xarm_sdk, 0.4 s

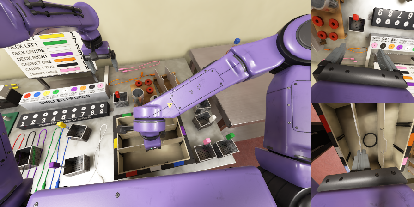R 258 -6 132, 0 0 -100, 100 9 0, 2. L 591 180 217, 0 0 -100, 0 100 0, 94. Base. Head -6 57. Camera 120 -7 621, 54 -5 -84, -10 -100 0
right.set_servo_cartesian([257.6, -6.3, 132.1, -179.9, -0.1, 95.0])
right.set_gripper_position(19)
left.set_servo_cartesian([591.0, 180.2, 216.5, 180.0, 0.0, 180.0])
left.set_gripper_position(850)
base.move(0.0, 0.0, 0.0)
head.move(-5.7, 57.3)

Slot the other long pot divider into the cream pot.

right.set_servo_cartesian([257.5, -6.1, 119.6, -180.0, -0.1, 95.0])
right.set_gripper_position(1)
left.set_servo_cartesian([590.7, 180.2, 216.7, 180.0, 0.0, 180.0])
base.move(0.1, 0.0, 0.0)
head.move(-5.8, 57.2)
